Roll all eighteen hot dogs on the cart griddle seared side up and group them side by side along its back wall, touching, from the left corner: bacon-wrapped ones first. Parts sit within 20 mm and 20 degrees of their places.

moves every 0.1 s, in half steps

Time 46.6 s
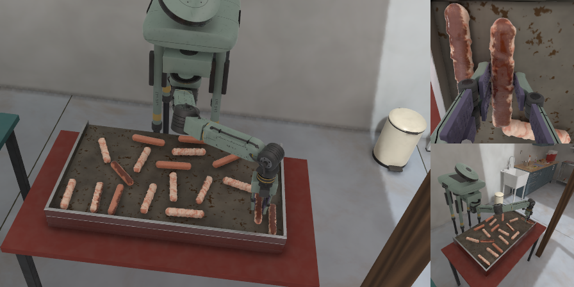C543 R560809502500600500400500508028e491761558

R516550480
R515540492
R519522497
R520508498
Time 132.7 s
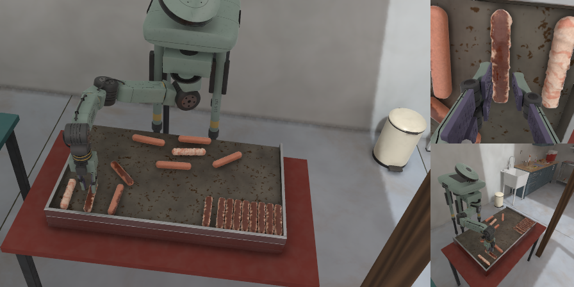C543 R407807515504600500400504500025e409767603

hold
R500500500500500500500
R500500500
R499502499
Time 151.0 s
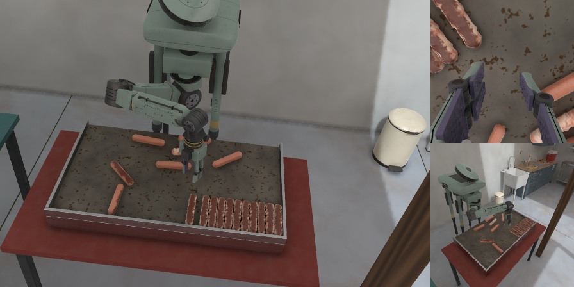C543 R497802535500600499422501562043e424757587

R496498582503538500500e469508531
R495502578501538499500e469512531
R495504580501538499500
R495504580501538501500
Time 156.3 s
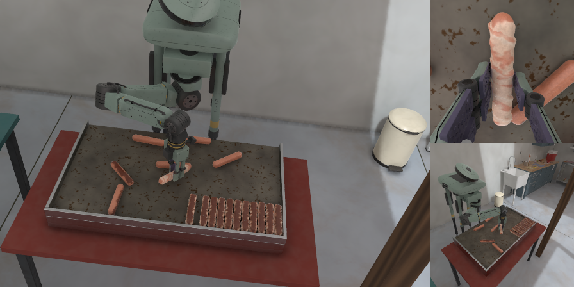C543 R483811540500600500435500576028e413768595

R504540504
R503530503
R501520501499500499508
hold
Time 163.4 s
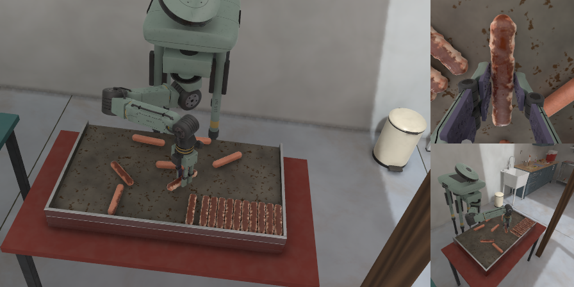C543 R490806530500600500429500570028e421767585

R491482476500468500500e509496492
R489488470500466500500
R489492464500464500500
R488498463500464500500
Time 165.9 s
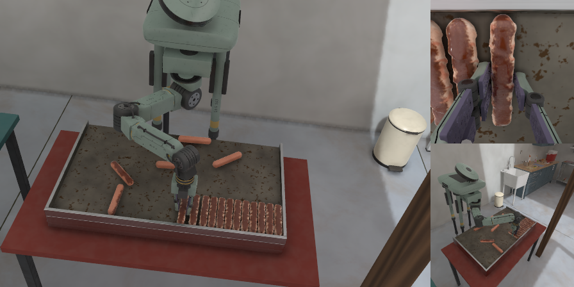C543 R492817505500600500400500508030e433774571

hold
hold
hold
hold
R497500500
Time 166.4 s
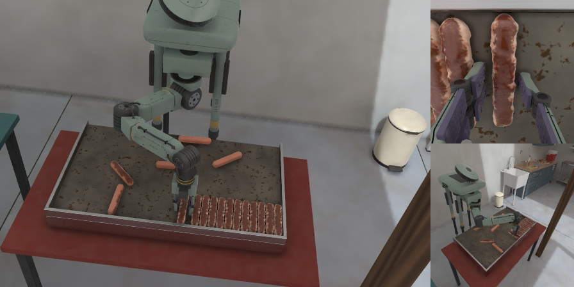C543 R493817505500600500400500508040e433774571

R494496500
R494470500
R499440501499500501460
R508426512499506501500e511458506
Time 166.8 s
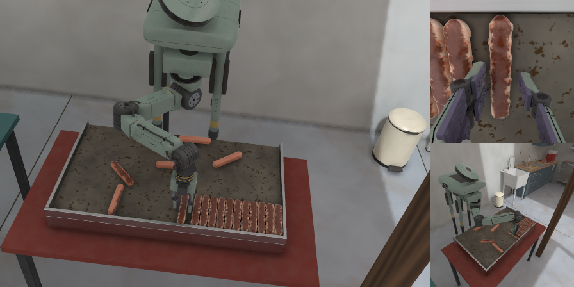C543 R492811505500600500400500508038e434771572

R514432525500514500500e510458508
R525448542500524500500e501464513
R534466558500528500500e495472515
R545478573500530500500e492474518
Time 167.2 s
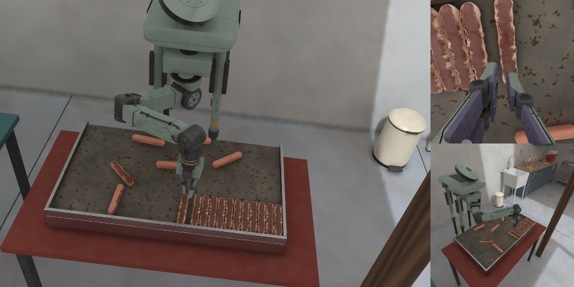C543 R497800513500600499403500523007e434764574

R551486583501530499500e492476518
R553492587501530499500e494476517
R554496589501530499500e498476515
R553496587501530499500e502474514
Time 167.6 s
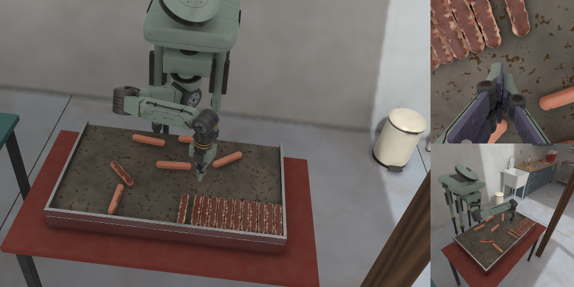C543 R507798531500600499410500543000e433758578

R553498590503532500500e506470513
R554500592503532500500e508486500
R554502589501530499500e513500488
R556504587501530499500e518498487
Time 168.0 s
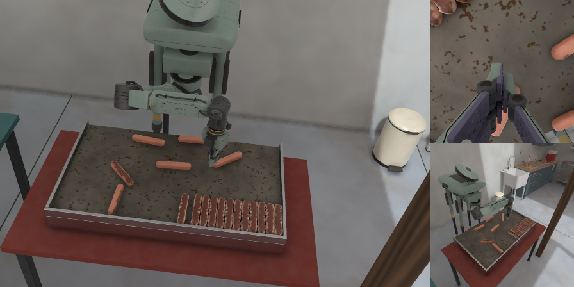C543 R518798549499600499421500562000e435755579

R554506586501530499500e523502481
R549506580501530499500e528498483
R541508568501530499500e526502481
R530510551501526499500e524510478
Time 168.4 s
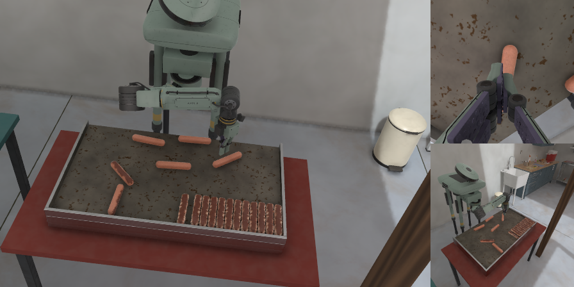C543 R528799565500600499437500577000e440754576

R523512534501520499500e516510482
R511508515e507504493
R504504507500504500500e504500499
R500500500
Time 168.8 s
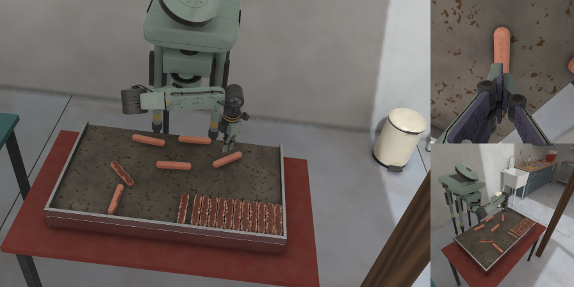C543 R531801570500600500444500583000e442755573

hold
hold
hold
R506514500496500496500
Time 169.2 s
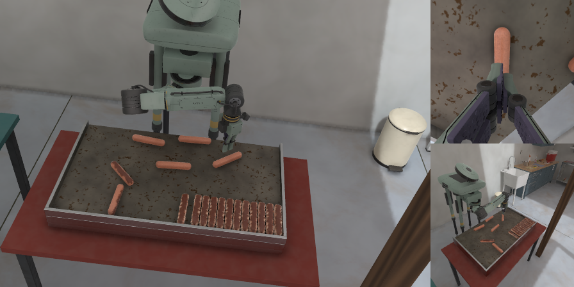C543 R531801570500600500444500583000e442755573

R511530498489500491500
R514540498485500489500
R514538498485500489500
R513534499486500491500
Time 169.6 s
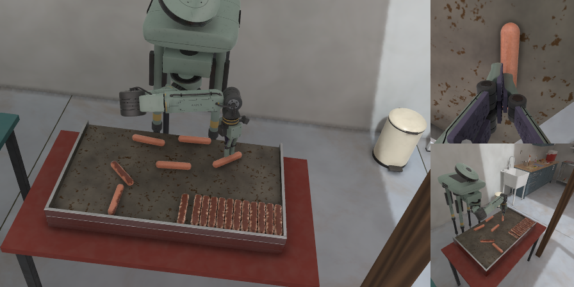C543 R534808570506599491444511582000e440758573

R510528499489500494500
R506524500
R501520501
R497514503
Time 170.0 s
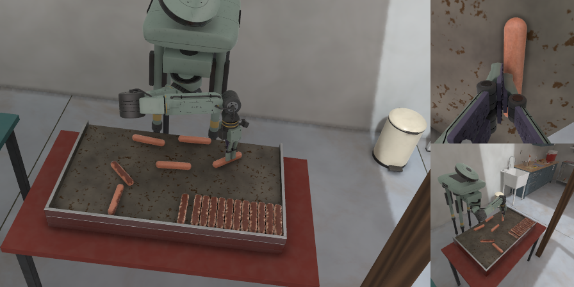C543 R535813570509599486445517582000e439759573

R494506508
R485506522500500500500
R476506533
R473508538
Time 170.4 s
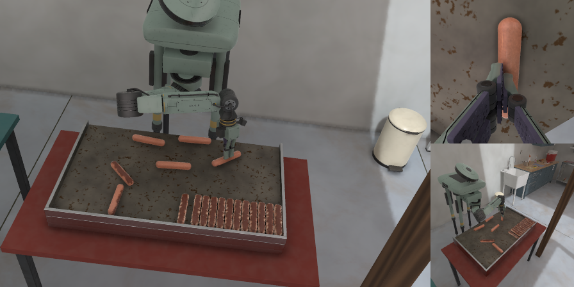C543 R532813573510598485445518582000e436760575

R476510536
R486498521
R496486504
R509486483
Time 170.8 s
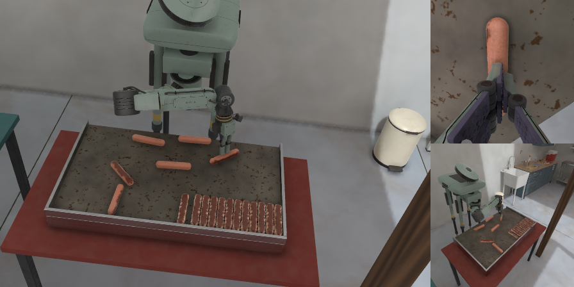C543 R529812578510598485445517582000e434760577

R520496471
R517508477
R508514490e502500496
R499510501e494500503
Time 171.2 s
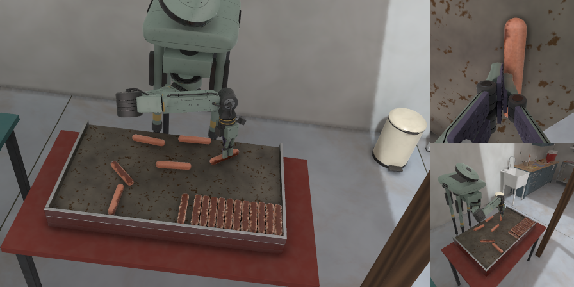C543 R532813574509599486445517582000e436760575

R494506508e494498505
R486506521500500500500
R477506534
R473508538
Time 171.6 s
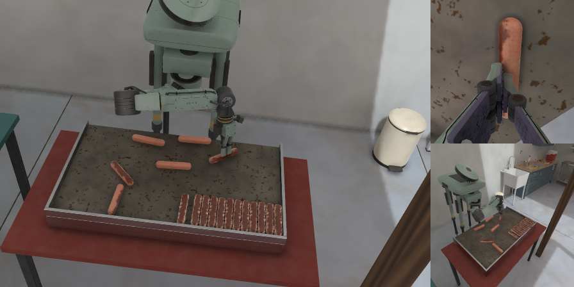C543 R530813577510598485445518582000e434759577

R476510536
R485498522
R494484508501500501538
R504476499508500506500
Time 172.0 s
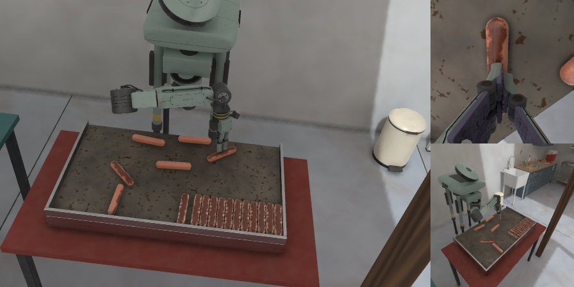C543 R526812582510598486445517582000e431760579

R510474493518500511500
R513474491521500514500
R513476491519500512500
R507486496511500509500
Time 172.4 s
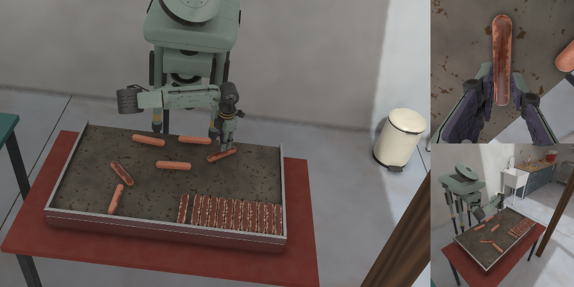C543 R529807581502600498444502583026e438757575

R501496499
R500500500500500500500
hold
R500502500
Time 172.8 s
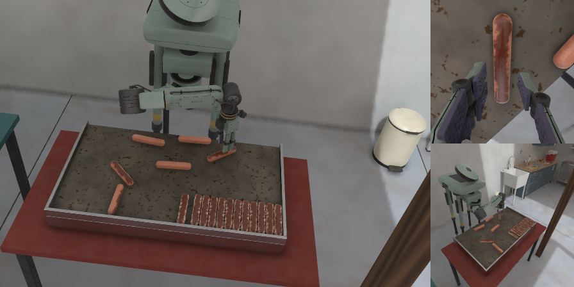C543 R529806580500600500444500583038e439756574

R497516497
R496532496
R494542497
R499542499500498500484
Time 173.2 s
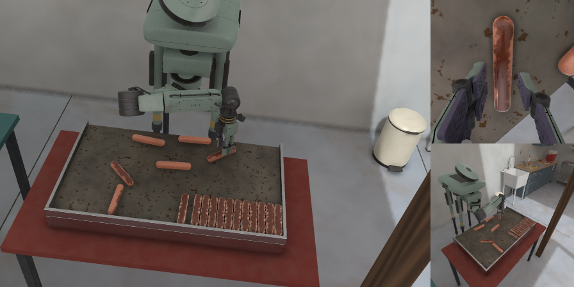C543 R528811580500600500444500583038e438758574

R500536500
R500524500
R500512500
hold
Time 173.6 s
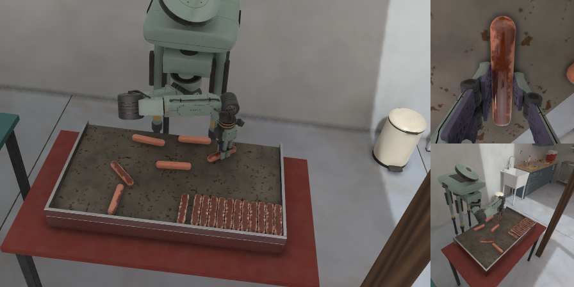C543 R528817580500600500443500582024e438761573

hold
hold
hold
R500472500
R499442499
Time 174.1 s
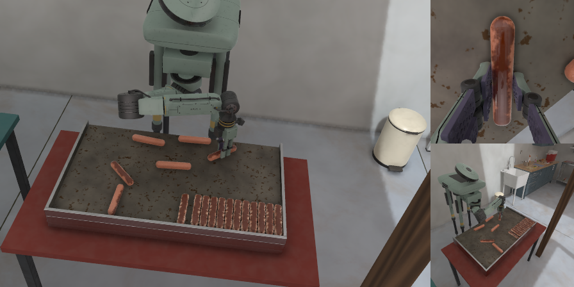C543 R528813580500600500443500582024e438760573

R491436490500494500500
R481452477500486500500
R468468456500478500500
R455476439500472500500
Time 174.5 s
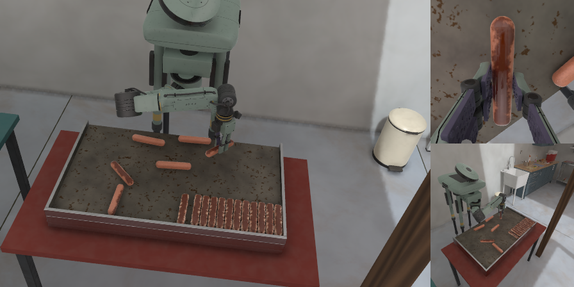C543 R524804573500600500434500575024e436760575

R441484424500470500500e460540512
R433490415500468500500e458522525
R429492408499468501500e459502535
R430494409499470501500e466484540
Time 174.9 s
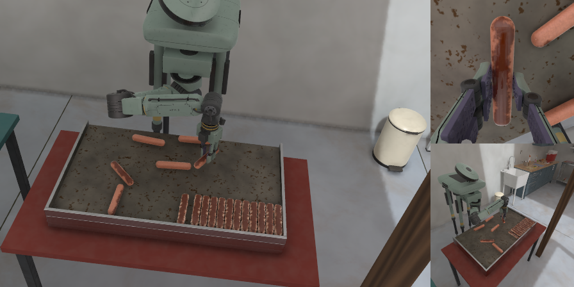C543 R510802556501600501419500559024e427766579

R430496409499470501500e475494529
R429500408499470501500e481496523
R430502409499470501500e486494518
R430502409499470501500e493502507
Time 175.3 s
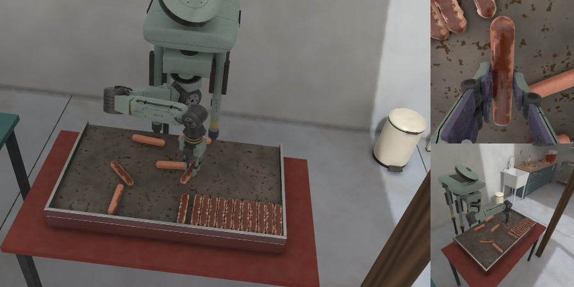C543 R495801537500600501409500541024e423764584

R430504409497470500500e495522494
R430510409499468501500e500510494
R437512416499468501500e506492497
R448512428499470501500e507494496
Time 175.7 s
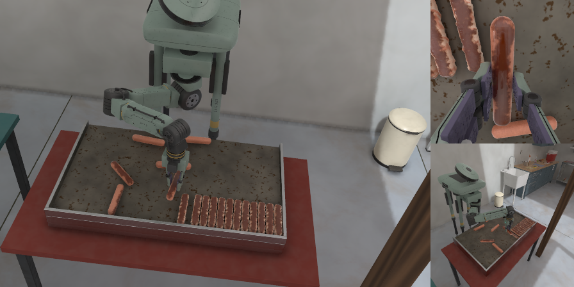C543 R482803519500600501402500519024e423766584

R461516446497474500500
R475520463497480500500
R487514482
R497506494499496501500
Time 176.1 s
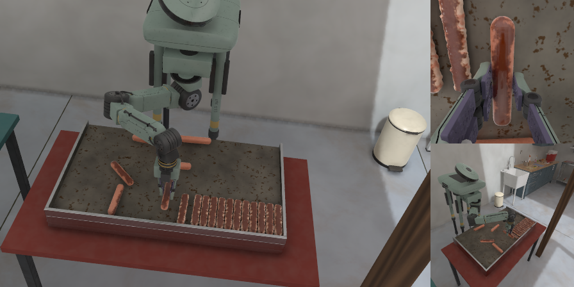C543 R477807513501600500400501508024e423768582

hold
hold
R515510475
R529522455
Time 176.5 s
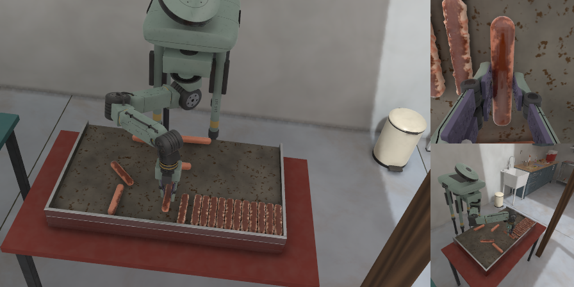C543 R479808510500600500400500508024e424769581

R529540460
R518550478e511518485
R513540494e502514493
R519522497
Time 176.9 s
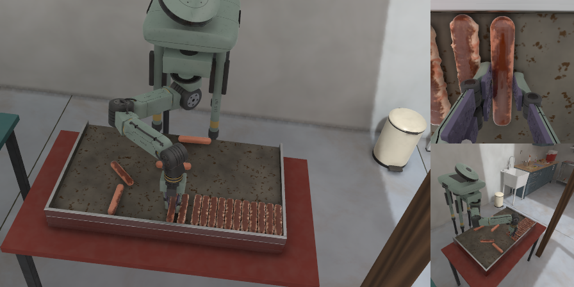C543 R483816506500600500400500508024e428772576

R520508498
R516504499500500500512
R508502500
hold
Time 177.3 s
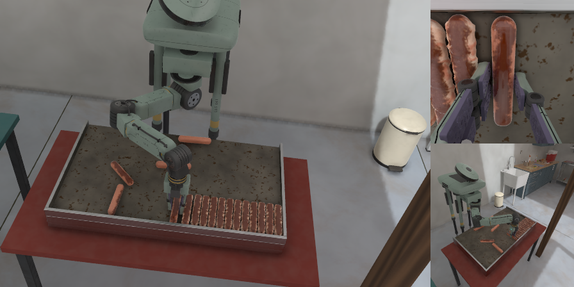C543 R486817505500600500400500508032e430773574

hold
hold
hold
R497500500
R494494500
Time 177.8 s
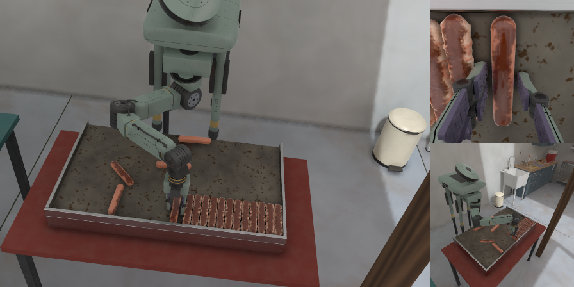C543 R485817505500600500400500508036e430773574

R494468500
R497442503500502500464
R500432508500510500500e510460508
R498438515499520501500
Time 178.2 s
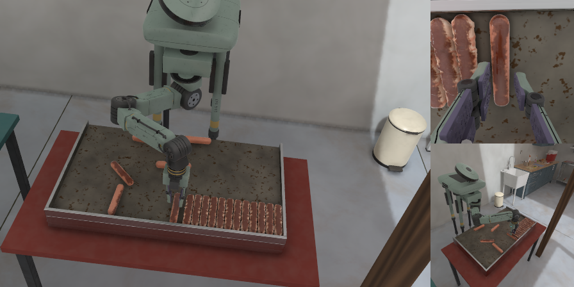C543 R485806506500600500401500512025e431768575

R496452525500532500500
R494468538500538500500
R492482548500540500500
R493488555500540500500
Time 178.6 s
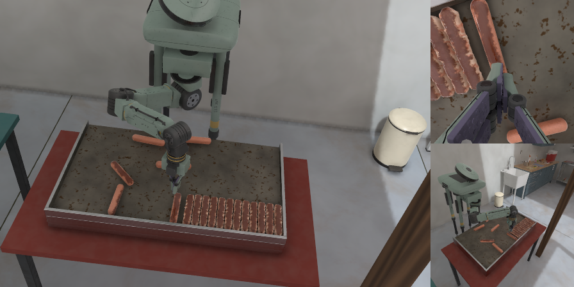C543 R484800515500600499407500538000e427763580

R492492556501540499500e471480540
R492494556503540500500
R492496556503540500500
R493498555500540500500
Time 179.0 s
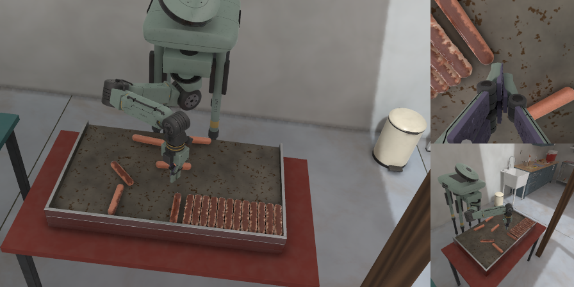C543 R482799526500600500422500563000e422760589

R492498556500540500500
R490498558501540499500
R492500556501540499500e478478550
R492502556501540499500
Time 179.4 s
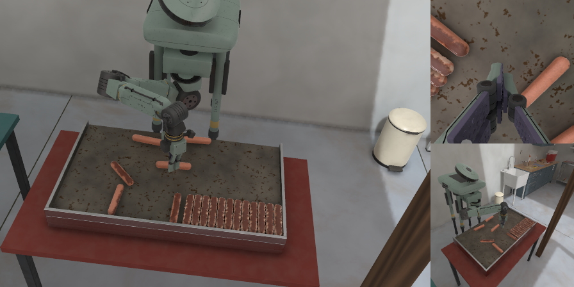C543 R480798537500600500440500580000e416756598

R493502558501542501500e480490543
R492502556503540500500e476514530
R492502556501540499500e477512534
R492504556501540499500
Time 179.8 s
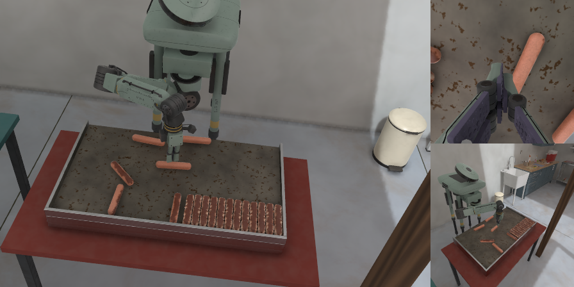C543 R478799550500600500470500595000e412756607

R492504551500540500500
R494504544501540501500
R496506531501534499500
R498508521501526499500
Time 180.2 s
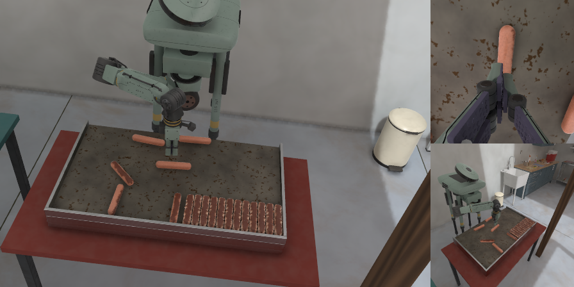C543 R477800558500600500495500600000e409754616

R498506513500514500500
hold
hold
hold
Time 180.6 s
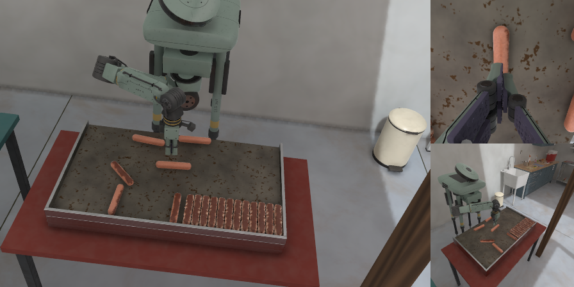C543 R477801559500600500499500600000e409753617

R504516502508500500500
R508530503516500499500
R511538503518500499500
R511538506518500499500
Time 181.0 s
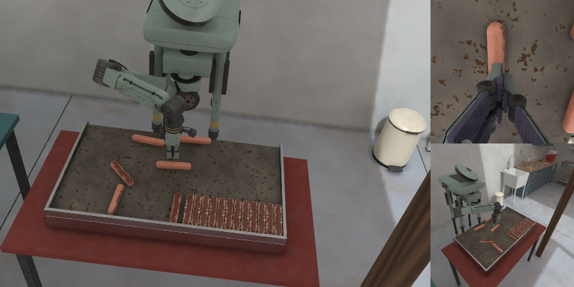C543 R479807560500600510499490599000e410754613

R510534508517500501500
R507528505513500502500
R504524502506500500500
R501522501
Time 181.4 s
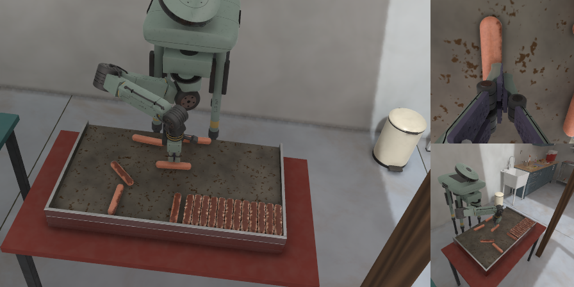C543 R480813561500598518500482598000e411756608

R500514497
R499506490
R500506473e509498483
R500506459e514498474
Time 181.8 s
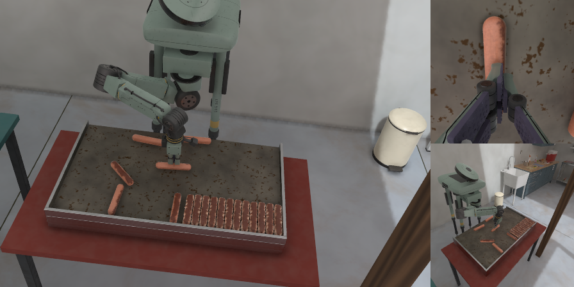C543 R480813557500598517499483598000e411757607

R501508453e514502471
R500510459
R501498475
R500484492500500500538
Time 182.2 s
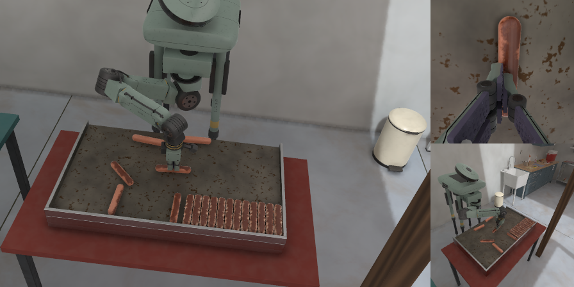C543 R480813551500598518500482598000e414757602

R501474504490500501500
R505474512482500501500e485500528
R506474516476500500500e476516527
R506476513477500499500e479516525
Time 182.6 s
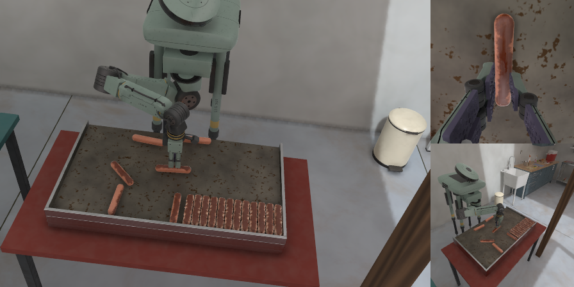C543 R481807553500600505500495600022e412757606

R502486509486500499500
hold
R500500500
hold
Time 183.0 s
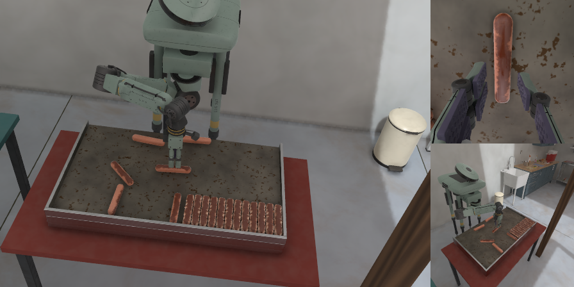C543 R481806554500600501500499600038e410758608

R500502500
R497516500
R494532500
R496542501
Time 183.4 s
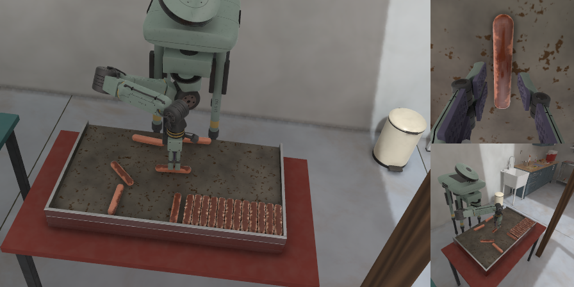C543 R481810554500600501499499600038e410759608

R499542501499500499484
R500534500
R500526500
R500512500
